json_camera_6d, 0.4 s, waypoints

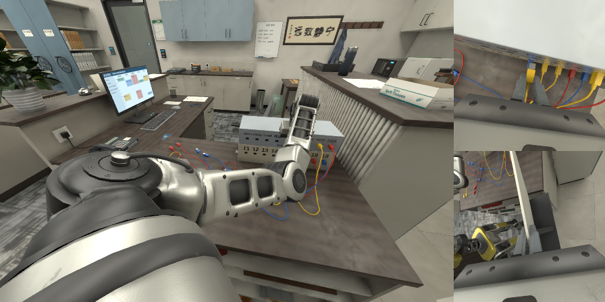R 523 209 4, -30 38 87, 94 28 20, 4. L 265 -21 647, 5 60 80, 98 11 -14, 14. Base. Head 55 35. Camera 502, 0 -82 -57
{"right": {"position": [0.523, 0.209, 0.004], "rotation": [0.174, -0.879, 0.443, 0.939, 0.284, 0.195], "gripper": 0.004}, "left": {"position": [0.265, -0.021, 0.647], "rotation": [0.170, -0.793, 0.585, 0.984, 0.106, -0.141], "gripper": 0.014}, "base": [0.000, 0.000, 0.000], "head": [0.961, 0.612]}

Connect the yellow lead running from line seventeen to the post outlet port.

{"right": {"position": [0.522, 0.207, 0.003], "rotation": [0.178, -0.879, 0.443, 0.936, 0.290, 0.199], "gripper": 0.000}, "left": {"position": [0.266, -0.024, 0.650], "rotation": [0.164, -0.826, 0.539, 0.984, 0.102, -0.143], "gripper": 0.000}, "base": [0.000, 0.000, 0.000], "head": [0.960, 0.612]}
